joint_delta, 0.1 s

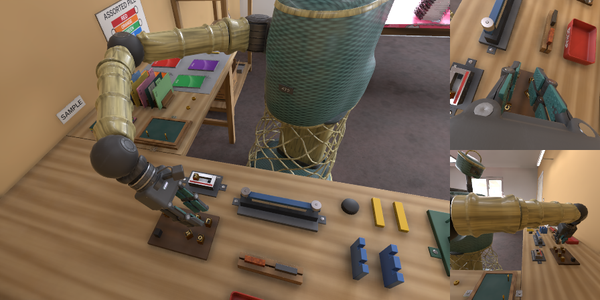R joints 98 28 84 86 129 70 -62, 772 74 99, -24 53 -81, 91 41 0, 28. Torso joints 484. Camera 896 329 612, -48 -47 -74, -64 77 -8

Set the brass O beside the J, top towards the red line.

R490474499465495495490500
